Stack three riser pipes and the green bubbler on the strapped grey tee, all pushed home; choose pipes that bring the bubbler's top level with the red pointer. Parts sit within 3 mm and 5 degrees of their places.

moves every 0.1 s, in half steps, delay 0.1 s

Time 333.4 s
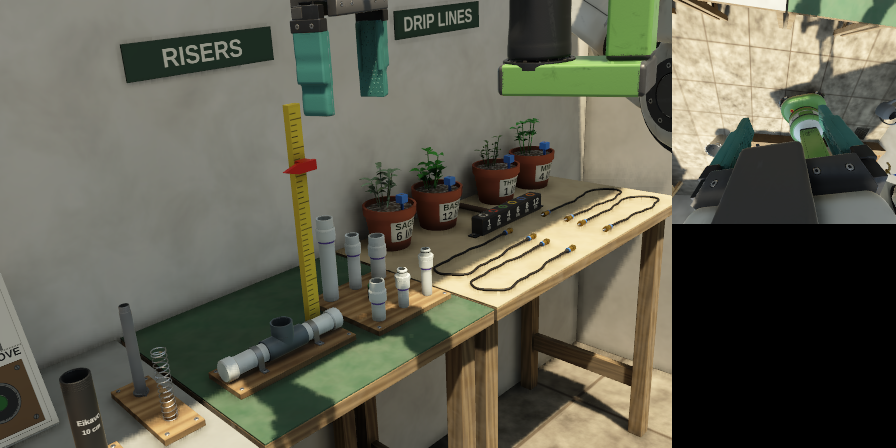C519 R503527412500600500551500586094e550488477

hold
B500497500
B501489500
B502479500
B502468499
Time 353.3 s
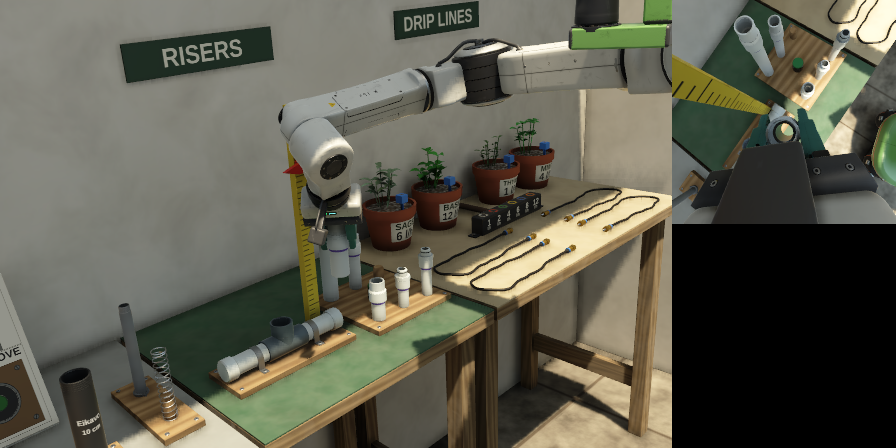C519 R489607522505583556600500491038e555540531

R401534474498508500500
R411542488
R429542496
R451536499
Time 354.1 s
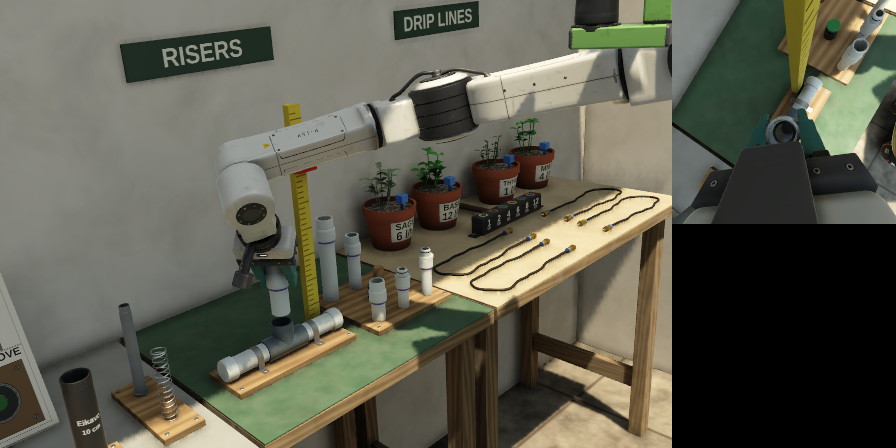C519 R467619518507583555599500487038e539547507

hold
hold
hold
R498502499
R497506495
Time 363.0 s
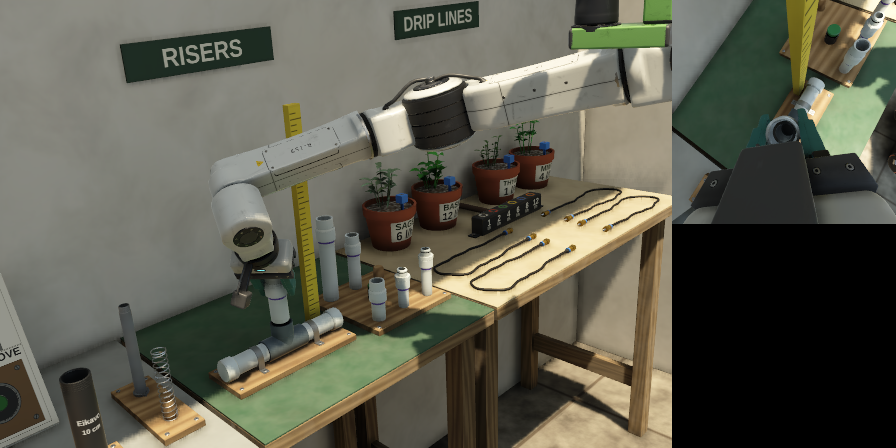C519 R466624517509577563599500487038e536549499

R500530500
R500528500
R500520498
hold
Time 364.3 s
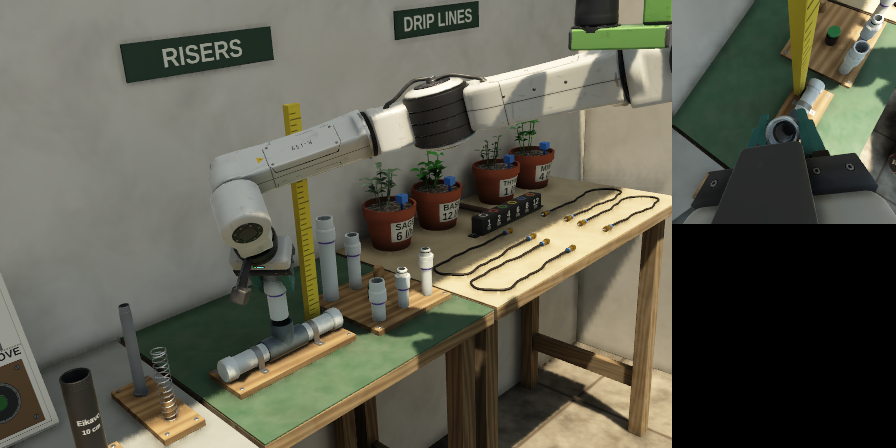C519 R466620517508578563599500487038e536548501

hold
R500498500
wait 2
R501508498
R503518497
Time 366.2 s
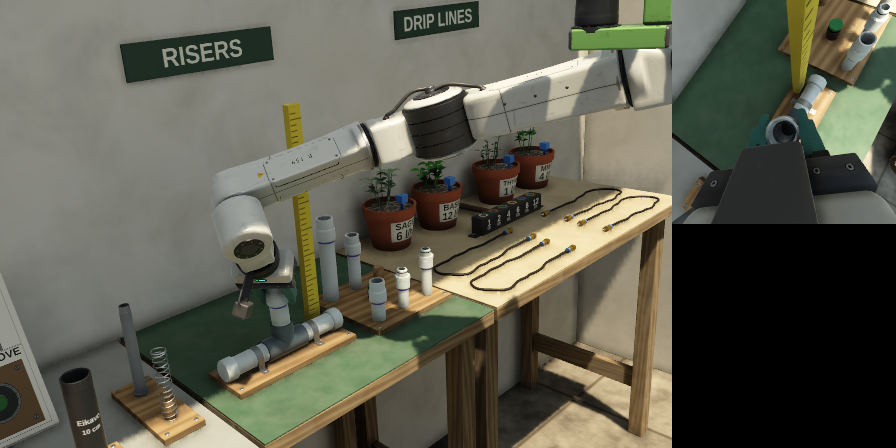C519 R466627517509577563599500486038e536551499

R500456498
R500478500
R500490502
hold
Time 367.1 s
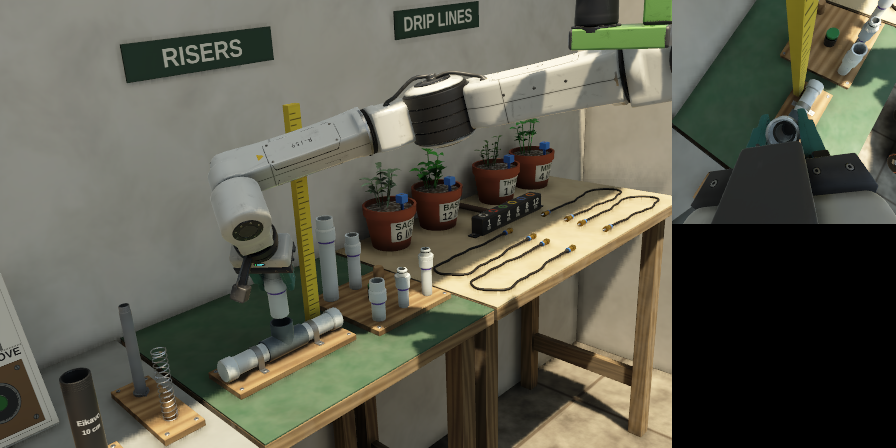C519 R466620517508578562599500487038e537547502

R501502506490500500500
R501502504492500500500
hold
R500500500498500500500
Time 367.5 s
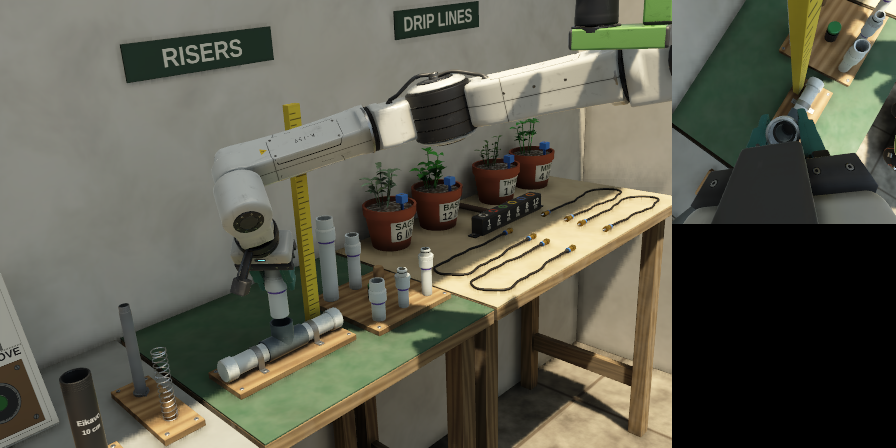C519 R466620518508582557599500487038e538547505

R500500500
hold
hold
hold
R500506498
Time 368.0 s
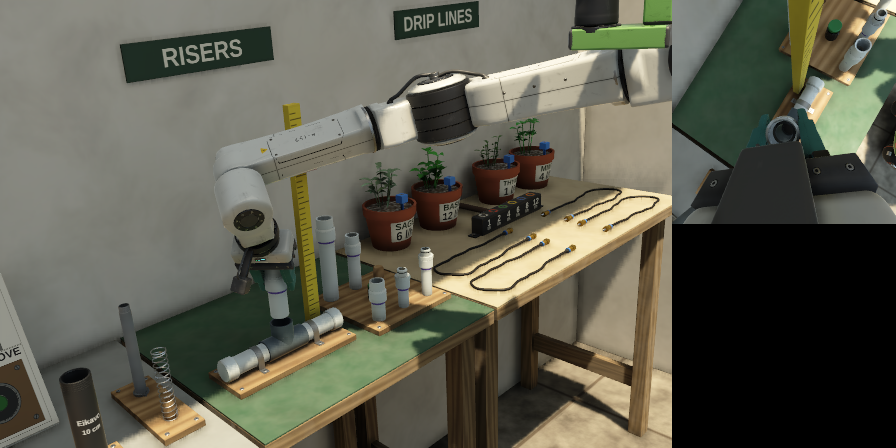C519 R466620518508582557599500487038e538547505

R501514498
R501520498
R500520500
R500526500498500500500
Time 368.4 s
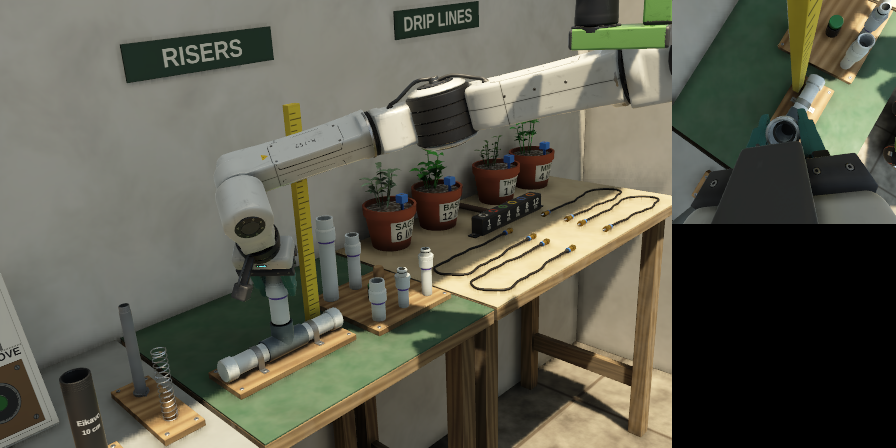C519 R466624517508582557599500487038e538549503

R500532502
R502528500
R500514500
hold
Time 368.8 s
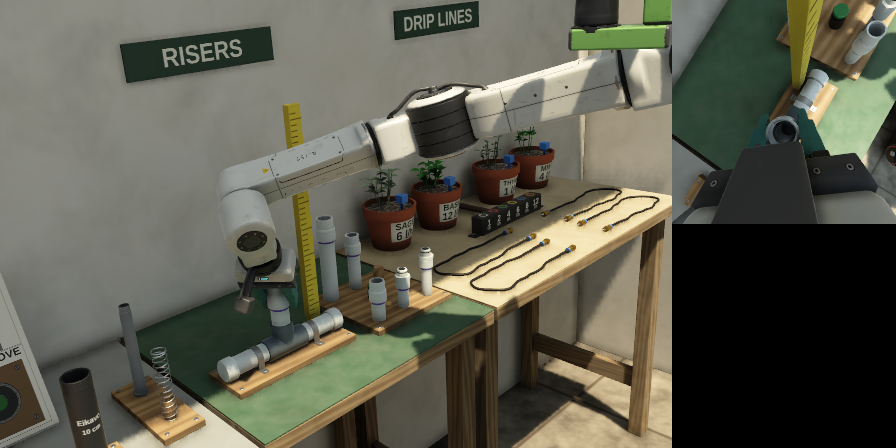C519 R466629518508582556599500487038e537552501

R500506498
hold
hold
R502516500
R502528500
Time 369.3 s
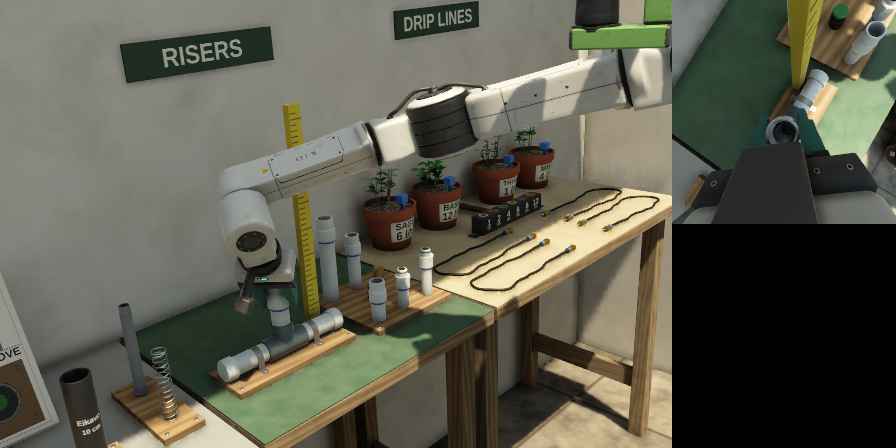C519 R466629518508582556599500487038e537552501

R502534500
R500538498
R502540500498498500500
R502538500
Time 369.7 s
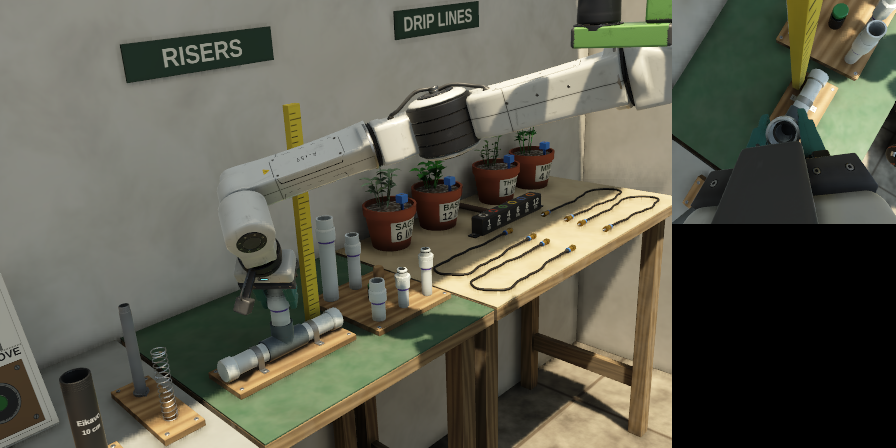C519 R466629518508582556599500486038e537552500

R502524500
R500510500
R500504498
R500498498
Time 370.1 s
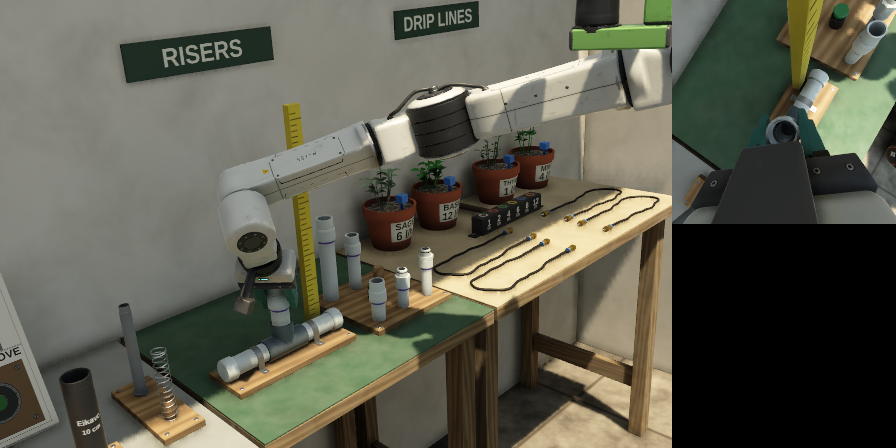C519 R466629518508582556599500487038e537552501

hold
hold
R500498498498500500513
hold
hold
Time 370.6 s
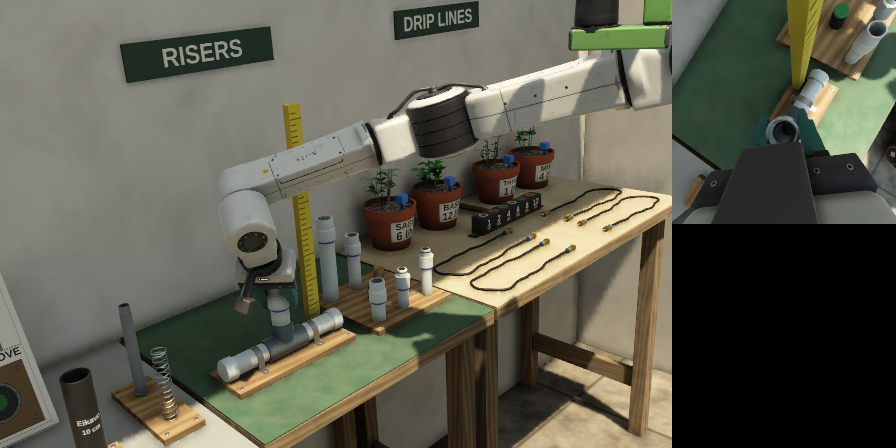C519 R466629518508582556599500487042e537552501

hold
R502496500
R502476500
R504454501
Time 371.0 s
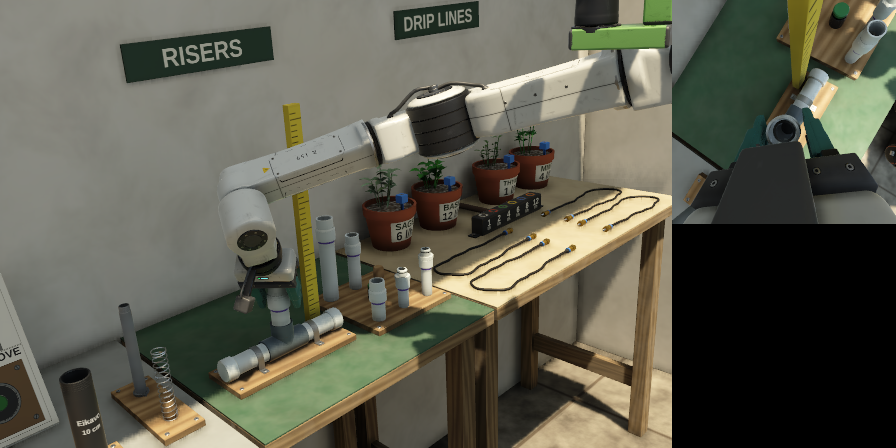C519 R466627517507583556599500487051e538551503

R509428502
R521416501e521462553
R544416504500496500500
R570432508500490500500
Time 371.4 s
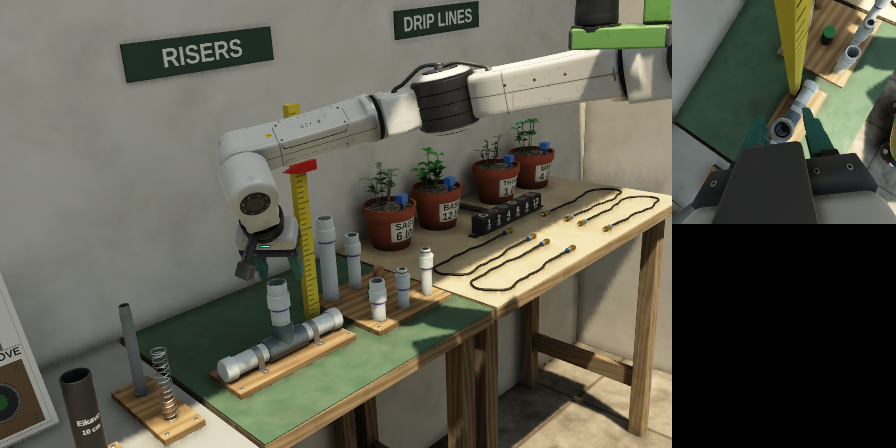C519 R471611518506583556599500488051e542543514

R588460516500480498500
R592484523498472499500
R588496533497466497500
R580498541497464497500
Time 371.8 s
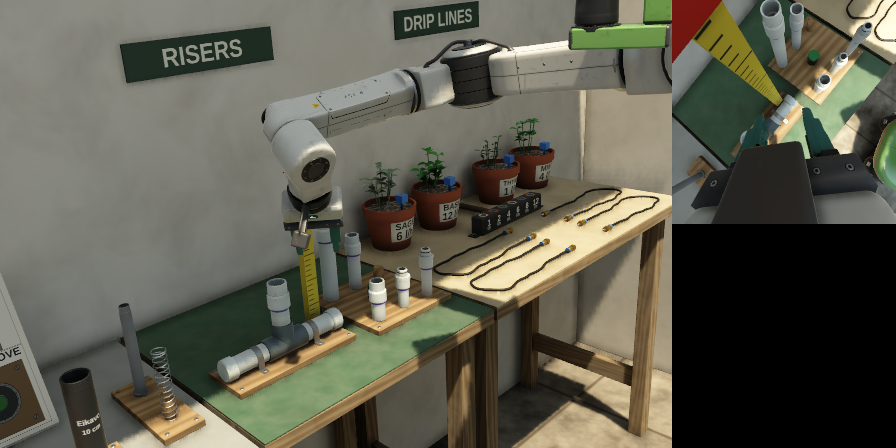C519 R489605522496583555600500508051e559538535

R574500550497462497500e600488577
R567498556498462499500
R562498561498464499500
R555498565496464499500
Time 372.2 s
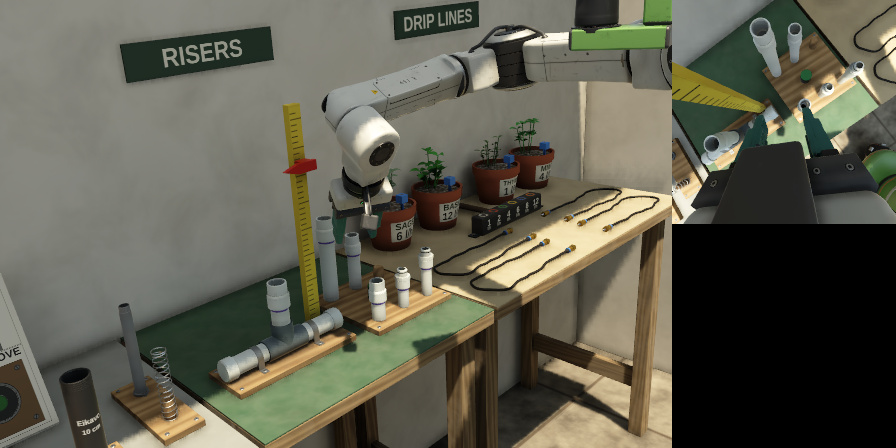C519 R503605534482584551594499535051e580534549

R542496574496464499500
R529496579498462499500
R507496583498462499500e579492520
R491496584498464499500
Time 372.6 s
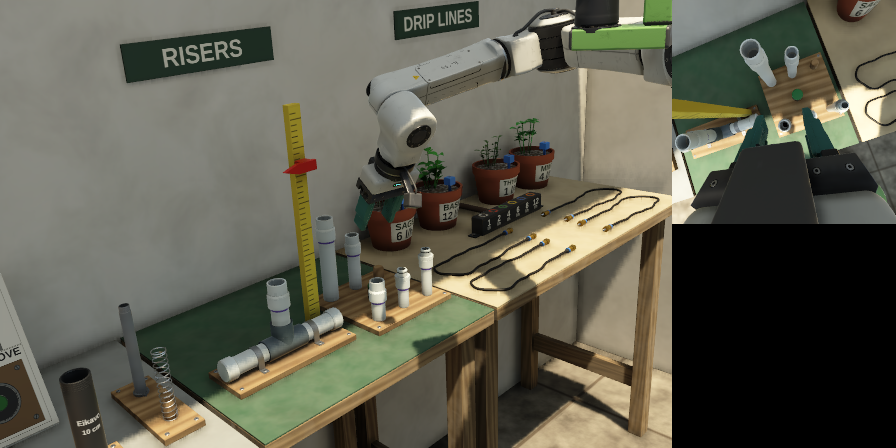C519 R510604550470586542581499559051e600530556

R473498587498464499500
R461500587498464499500
R453510587498472500500
R450524586498482500500
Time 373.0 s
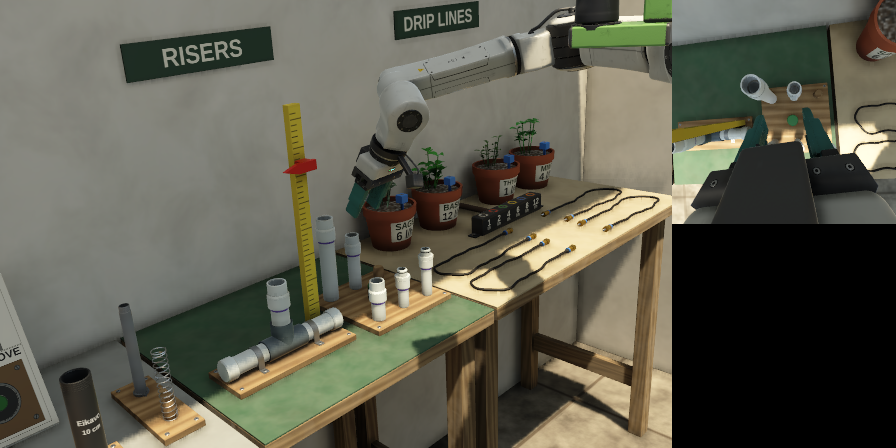C519 R502605569462587532564500577051e604532557

R459544569500490500500
R472556546
R487554522
R494542508
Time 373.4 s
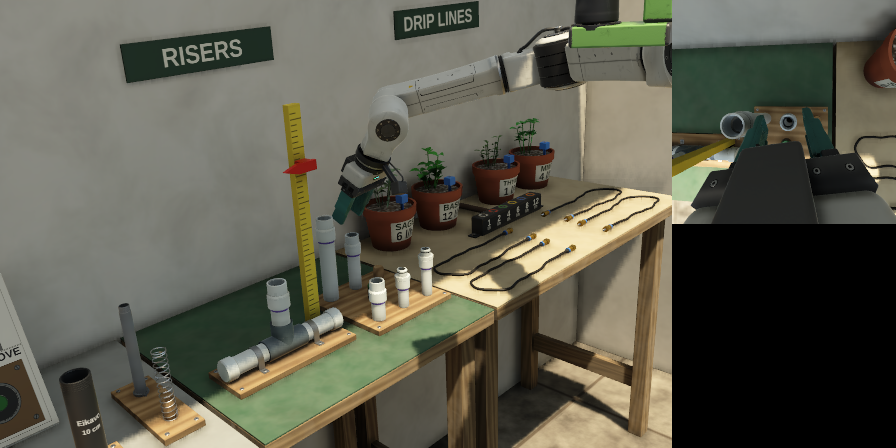C519 R496615580461587530561500579051e598540555

R498522500
R500508498
hold
hold
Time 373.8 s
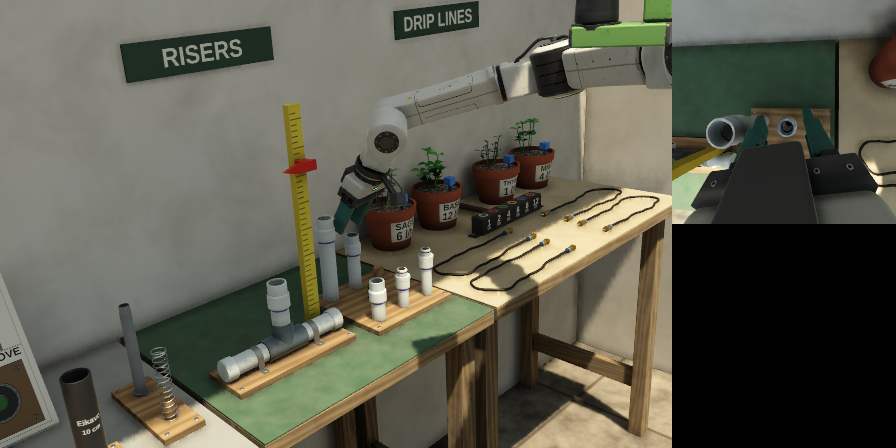C519 R496618580460587530561500579051e597542554

R500500500
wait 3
R500520500500500500496e497520497
R500542500
R498556500
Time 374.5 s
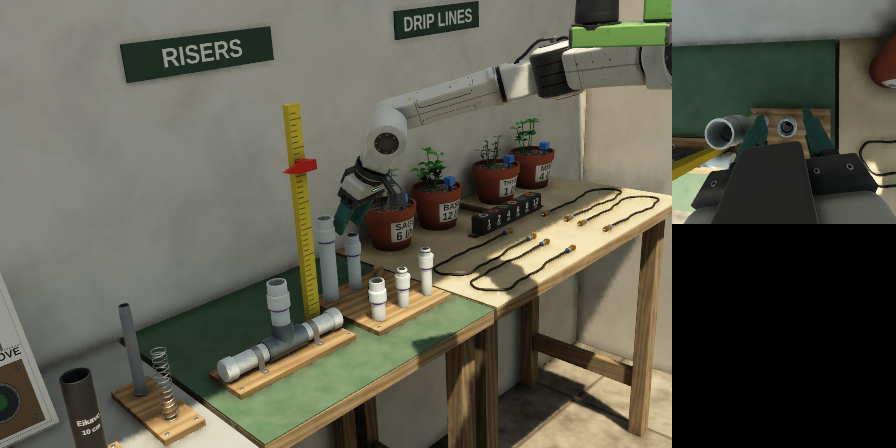C519 R496621580461587530561500579051e597545554

R498556500
R500546500
R502532500
R502514500
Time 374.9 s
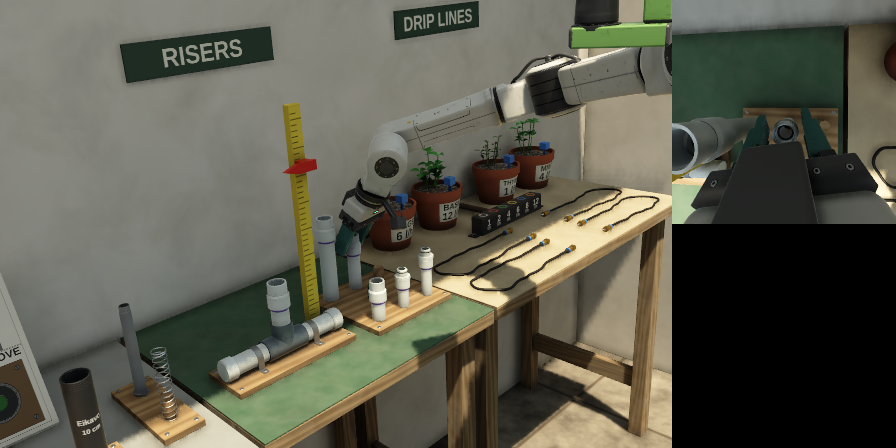C519 R495632580460587530561500579047e595551552

hold
hold
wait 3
R498498500
hold
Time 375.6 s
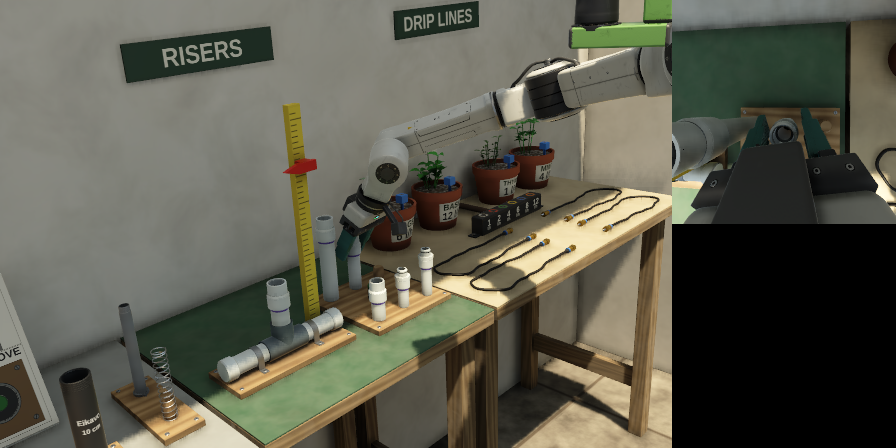C519 R495633580460587530561500579047e595551552

R500498500
hold
hold
R500500500500500500460
R500500500500500500460
R500500500500500500460
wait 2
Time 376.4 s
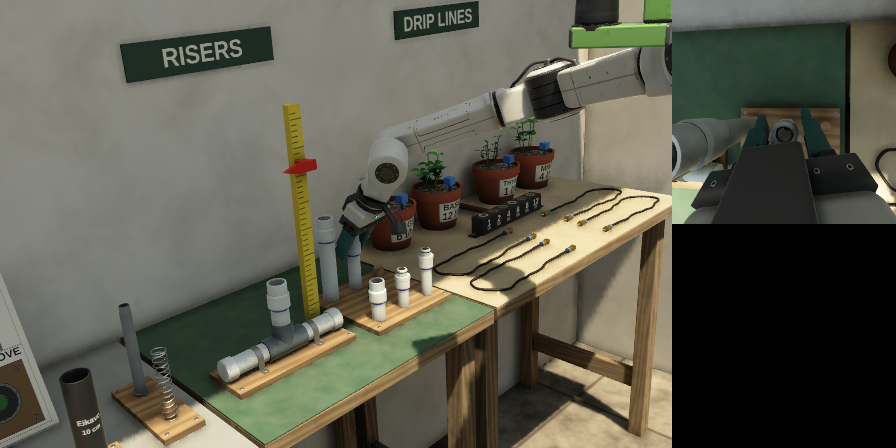C519 R495633580460587530561500579042e595551552

R500498500500500500463
hold
hold
R500496500
R502482500
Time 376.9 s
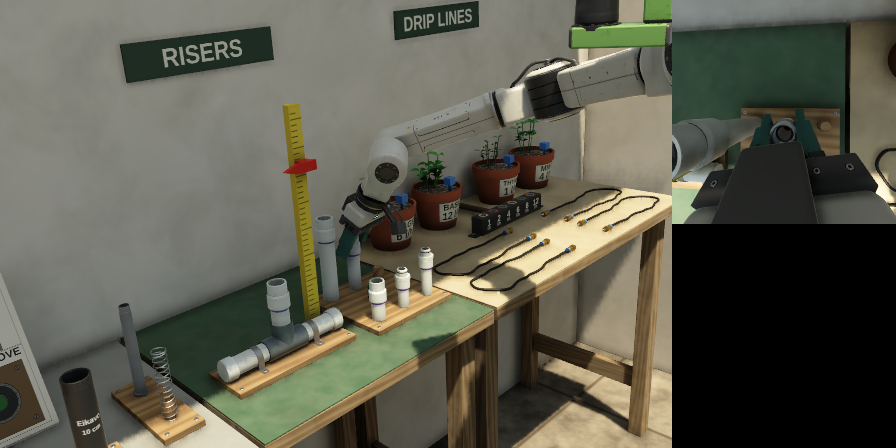C519 R495633580460587530561500579032e595551552

R501464498
R501442498500502500500
R501424496500504500500
R505410485500514500500
